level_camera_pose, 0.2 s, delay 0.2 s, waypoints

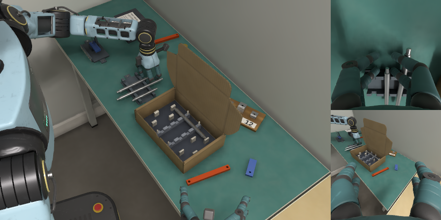R 99 690 297, 23 38 90, 97 -10 -21, 112, tips 19 -66 131, 19 66 131, -19 66 131, -19 -66 131. L -68 960 935, 0 100 0, 56 0 -83, 22, tips 19 18 130, 19 -20 131, -19 -21 131, -19 17 130. Base. Camera 1777, 0 78 62, 100 1 0
R525672324523538590597490479112t500500500i500500500m500500500r500500500 L483740484500600500556500417022t500500500i500500500m500500500r500500500 B500500500

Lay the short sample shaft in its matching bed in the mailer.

R525673324523538590597490479112 L483740483500600501556501417000t500482491i500532484m500531485r500473486 B501500500
